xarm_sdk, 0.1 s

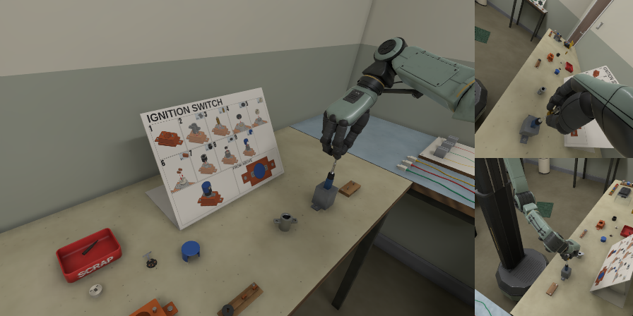R 586 -153 184, 0 0 -100, 20 98 0, 9, tips 20 43 148, 31 70 150, 8 71 149, -13 51 68. Base. Camera 320 458 508, 63 -58 -52, -65 -76 7
arm.set_servo_cartesian([585.7, -153.4, 184.0, -179.8, -0.1, 168.3])
arm.set_gripper_position(67)
arm.move_thumb(19.5, 42.8, 148.0)
arm.move_index(30.8, 70.4, 149.7)
arm.move_middle(7.8, 71.4, 149.5)
arm.move_ring(-13.4, 51.1, 67.5)
base.move(0.0, 0.0, 0.0)

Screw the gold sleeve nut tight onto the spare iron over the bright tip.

arm.set_servo_cartesian([584.9, -154.0, 177.9, -179.8, -0.1, 170.8])
arm.set_gripper_position(0)
arm.move_thumb(19.8, 52.5, 145.2)
arm.move_index(30.2, 66.6, 147.7)
arm.move_middle(7.7, 65.4, 147.1)
arm.move_ring(-13.4, 50.9, 67.9)
